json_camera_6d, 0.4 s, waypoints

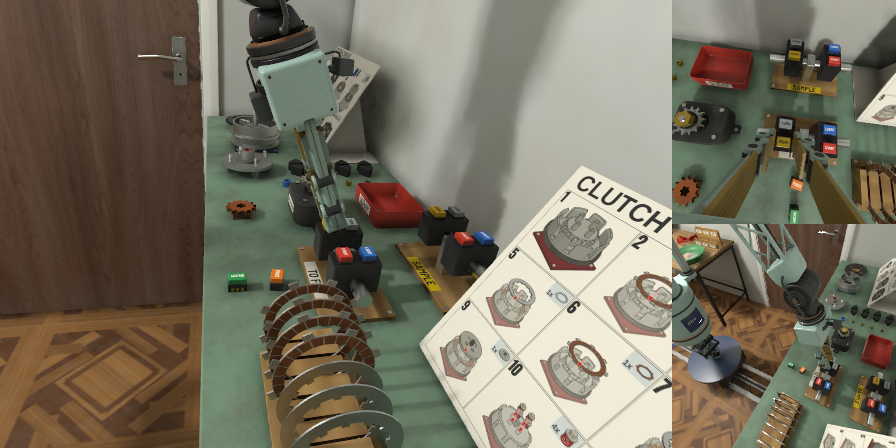R -9 -23 667, 23 81 54, 25 49 -84, 34. Camera 403, 11 -88 -47
{"arm": {"position": [-0.009, -0.023, 0.667], "rotation": [0.940, -0.329, 0.086, 0.247, 0.485, -0.839], "gripper": 0.034}}

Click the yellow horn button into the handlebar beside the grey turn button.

{"arm": {"position": [-0.011, -0.054, 0.649], "rotation": [0.937, -0.341, 0.080, 0.247, 0.482, -0.840], "gripper": 0.074}}
